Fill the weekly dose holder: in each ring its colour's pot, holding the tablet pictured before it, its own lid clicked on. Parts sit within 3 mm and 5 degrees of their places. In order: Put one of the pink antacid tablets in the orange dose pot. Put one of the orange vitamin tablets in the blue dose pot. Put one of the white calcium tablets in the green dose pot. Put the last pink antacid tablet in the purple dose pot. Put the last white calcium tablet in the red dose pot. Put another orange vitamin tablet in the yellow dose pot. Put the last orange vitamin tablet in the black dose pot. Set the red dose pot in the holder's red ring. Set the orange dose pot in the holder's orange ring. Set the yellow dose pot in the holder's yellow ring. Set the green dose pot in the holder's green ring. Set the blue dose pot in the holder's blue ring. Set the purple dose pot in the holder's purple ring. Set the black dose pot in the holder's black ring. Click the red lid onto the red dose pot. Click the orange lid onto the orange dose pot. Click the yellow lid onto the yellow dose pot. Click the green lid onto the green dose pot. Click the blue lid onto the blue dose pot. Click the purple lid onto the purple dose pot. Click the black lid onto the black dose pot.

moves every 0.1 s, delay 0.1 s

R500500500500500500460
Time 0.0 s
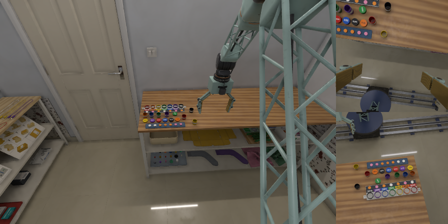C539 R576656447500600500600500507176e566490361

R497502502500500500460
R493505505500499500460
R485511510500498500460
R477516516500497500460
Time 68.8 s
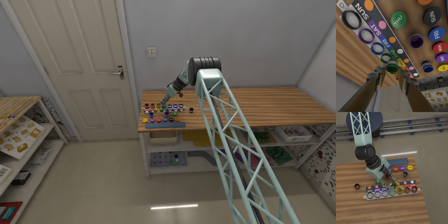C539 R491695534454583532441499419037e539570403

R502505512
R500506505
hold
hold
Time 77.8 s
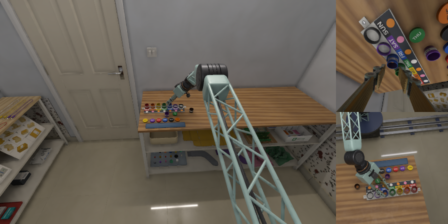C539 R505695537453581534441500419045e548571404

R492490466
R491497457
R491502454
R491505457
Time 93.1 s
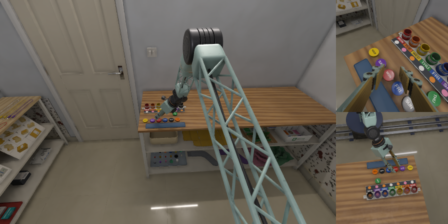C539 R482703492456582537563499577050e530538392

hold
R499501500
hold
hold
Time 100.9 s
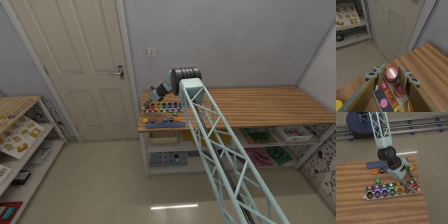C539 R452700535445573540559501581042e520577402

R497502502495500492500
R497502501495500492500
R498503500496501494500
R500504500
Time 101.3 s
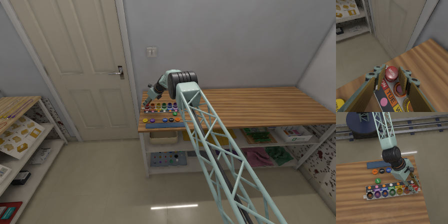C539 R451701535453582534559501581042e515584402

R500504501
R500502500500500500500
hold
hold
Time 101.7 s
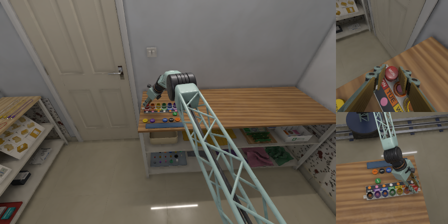C539 R451702536454582534559500581042e515584402

R500502500500500500510
R500501500500500500508
hold
R500501500
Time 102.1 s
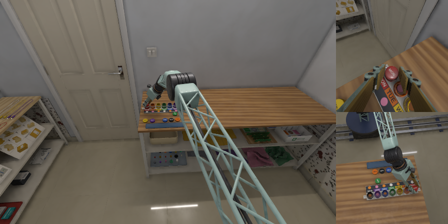C539 R451702535454582534559500581050e515584402

R500499500
R500490500
R500478500
R500480501
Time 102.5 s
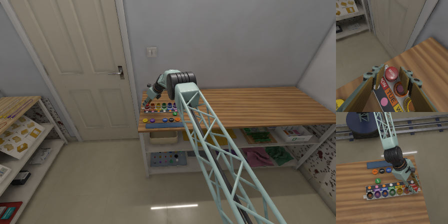C539 R451699535454582534559500580050e515583402

hold
R499504501
hold
hold
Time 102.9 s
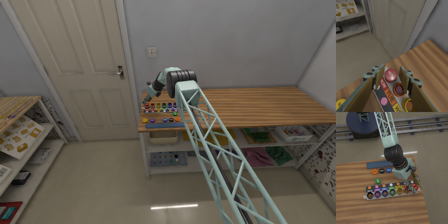C539 R451696536454582534559500581050e515580402

R500501500500500500476
hold
hold
hold
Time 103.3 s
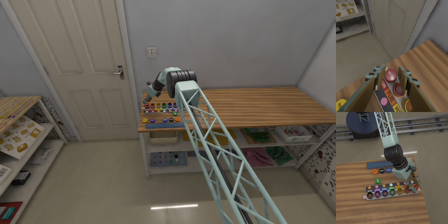C539 R451696536454582534559500581029e515580402

hold
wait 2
R500505500
R500511500
R500515500
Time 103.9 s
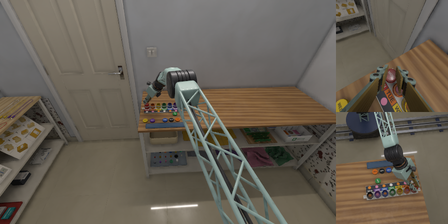C539 R451697536454582534559500581026e515581402

R500514499
R499519500
R500522499
R499518499
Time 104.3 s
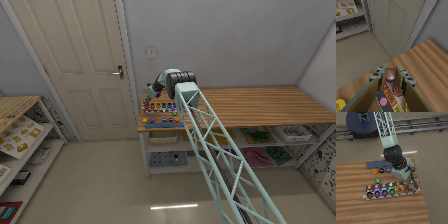C539 R451699537453581535559500581026e515583403

R499511499
R499502499
R499494500
R499492500
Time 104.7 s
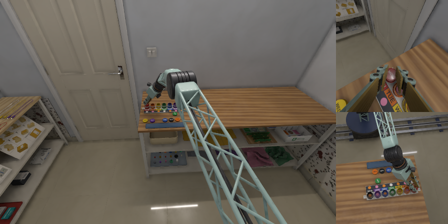C539 R451698536454582534559500580026e515582402

R500494500
hold
hold
R503496498
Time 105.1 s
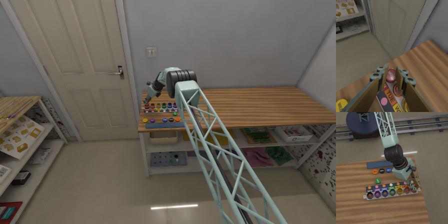C539 R451696536454582534559500581026e515580401

R508494495500500500524
R519495489
R529498483
R537501478
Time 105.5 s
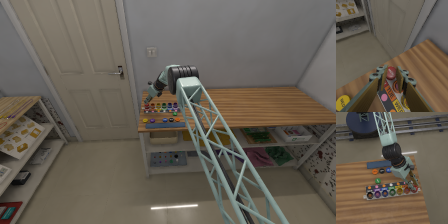C539 R457695532454582535560499580040e519569400

R542502474499500500500
R544505473498501500500
R543505473
R543505474498500499500
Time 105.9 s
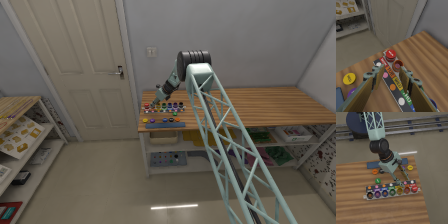C539 R475696522454581536561499579050e530554398

R543506473498500499500
R543506473498500499500
R543507473498500499500
R543507474498501499500
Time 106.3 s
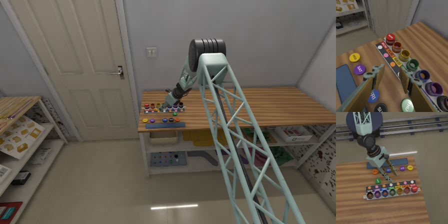C539 R494698510455581537562499578050e541545396

R542507474
R539507476498500500500
R536507478498500500500
R529507482
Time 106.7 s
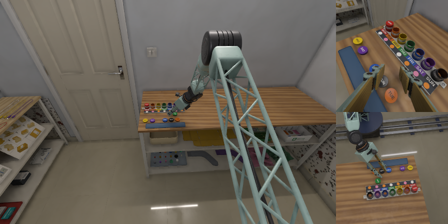C539 R512701500455581538564499577050e552540395

R522506486
R514506491
R508505495
R503503498
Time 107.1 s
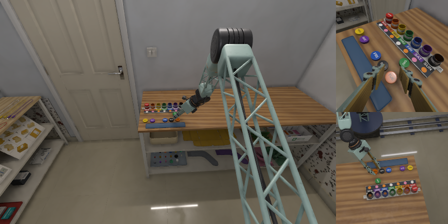C539 R521704494455581537563500577050e557539394

hold
hold
hold
R500504500
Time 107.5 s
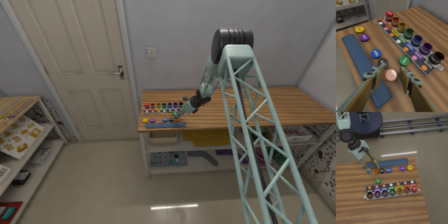C539 R521704494455582536563500578050e557539394

R500509500
R500512500
R500510499
R501508499
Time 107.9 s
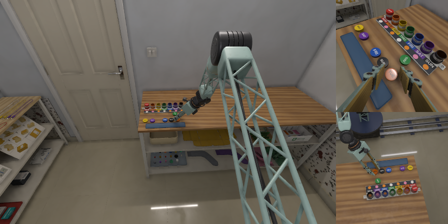C539 R521708494455582536563500578050e557542396

R501505500
R500502500
hold
R500500500500500500482
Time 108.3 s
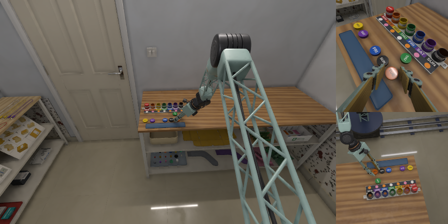C539 R522710494455582536563500578050e557543396

hold
hold
hold
hold
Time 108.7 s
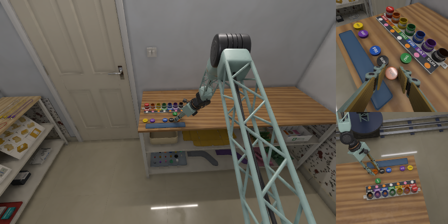C539 R522710494455582536563500578042e557543396

hold
R500499500
R499494500
R497488502
R489481508
R479478516
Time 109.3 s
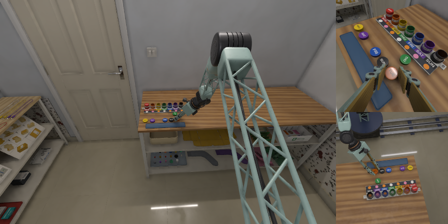C539 R521706495455582536563500577042e556540395

R469479524
R462483529500499499500
R458489532
R457492533502499501500
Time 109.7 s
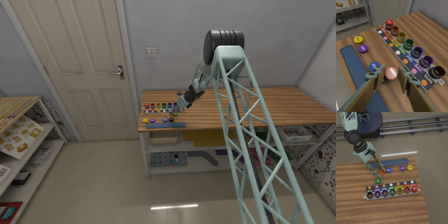C539 R506698505456583534562501579042e545543396

R458494533
R457495533
R457496533502499501500
R456496532
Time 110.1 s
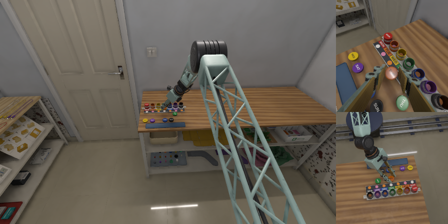C539 R488695519455583533561501580042e535554399

R459497531503499501500
R461499529
R468502525
R474503519
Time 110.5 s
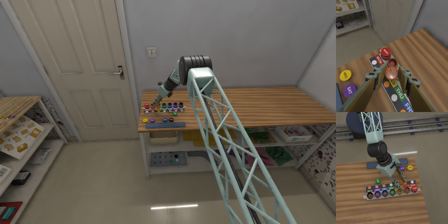C539 R471694532455584532559500581042e525570402

R484504513
R492506507502500502500
hold
R499502500
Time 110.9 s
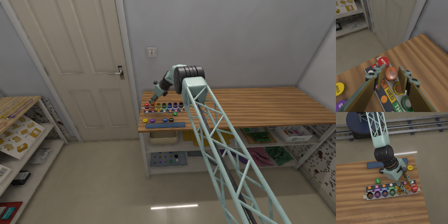C539 R465696537454582534559500581042e523577403

hold
hold
R502501498503500505500
R503503496506500509500
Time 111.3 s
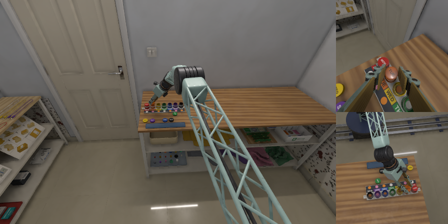C539 R465696536453581534559500581042e524575403

R506503496507500510500
R505504498504500507500
R502504500
R498504501499499499500
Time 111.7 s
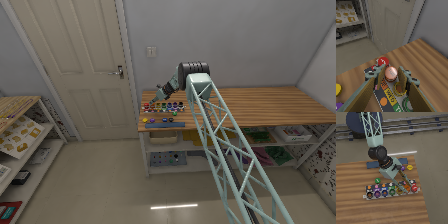C539 R466698535445572541559500580042e528573403

R497501501498500497500
R497500501497500494500
R497501502495500493500
R498503502495500493500
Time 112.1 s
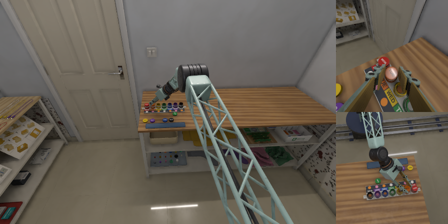C539 R465698536448577537559500581042e526576403

R499505501496501494500
R499509500
R500514499
R500516499
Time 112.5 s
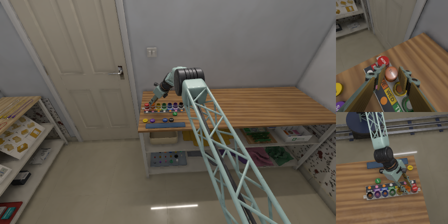C539 R465699537454582534559499580043e523579403

R499514500
R500509499
hold
R500504499
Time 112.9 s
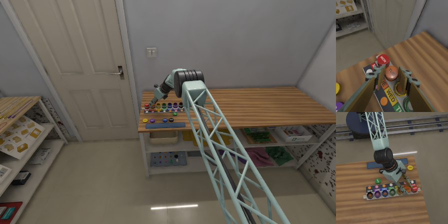C539 R465702537453582534559500580042e523581404

R500499499
R500496499
R500493500
hold
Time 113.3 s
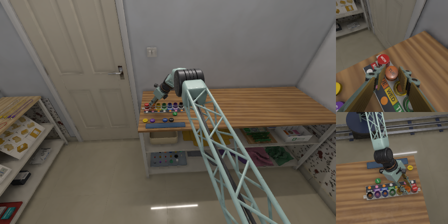C539 R465701536454582534559500580042e523579403

hold
hold
R500497500
R500493500
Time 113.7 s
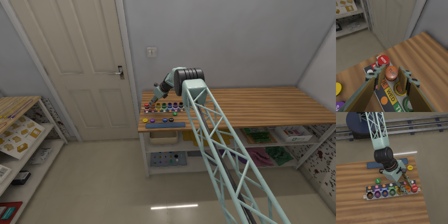C539 R465700536454582534559500580042e523578403

R501493499
R502496499
hold
hold
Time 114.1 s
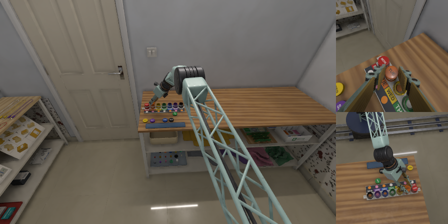C539 R465697536454582534559500580042e524576403

hold
R501501498503499505500
R503502497506499509500
R505503498508500510500
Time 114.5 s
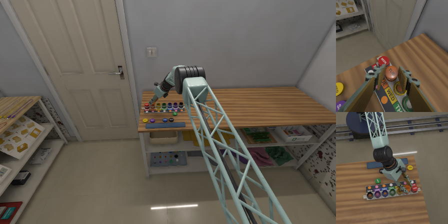C539 R466698535450579536559500581042e526574403

R504504499505500507500
R501504500501500502500
R499503501498500499500
R498501501498500497500
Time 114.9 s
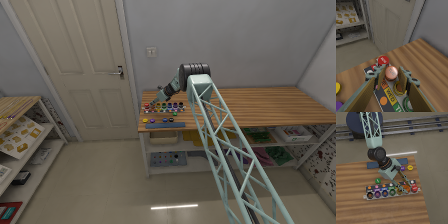C539 R467699535445573540559500581042e528574403

R497501501497500495500
R496501501495500493500
R498503501495500493500
R500504501496501494500
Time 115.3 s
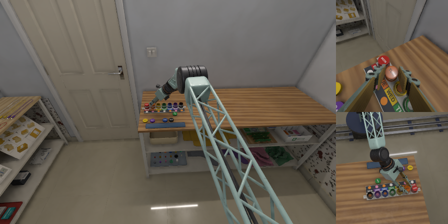C539 R465700536450579535559501581042e525578403

R501505501
R500506500
R500507499
hold
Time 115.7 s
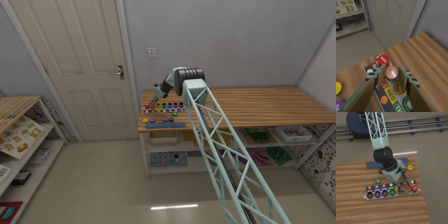C539 R465700536453581535559500581042e524578403

hold
R500502499
R500497499
R500494500
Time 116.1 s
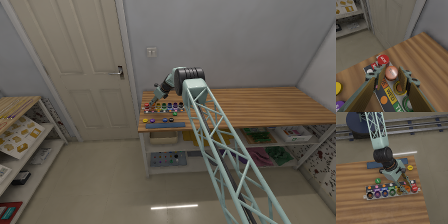C539 R466700536454582534559500580042e524578403

R500492500
R501495500
hold
hold
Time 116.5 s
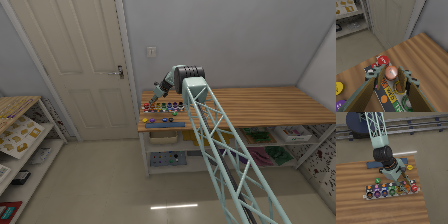C539 R466697536454582534559500580042e524576403

hold
R501501499503500504500
R503502498506500509500
R505503498508500510500
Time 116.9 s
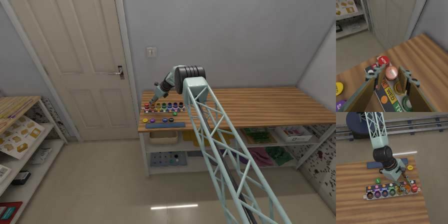C539 R466698536451579536559500581042e526574403

R504504499505499507500
R501504499
R499503501499500499500
R498501501498500497500
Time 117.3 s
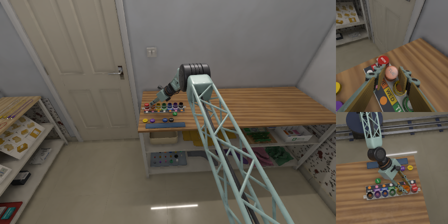C539 R467699535444573540559500581042e529574403

R497501501496500495500
R497502502495500493500
R498502501495501493500
R499504501497501494500
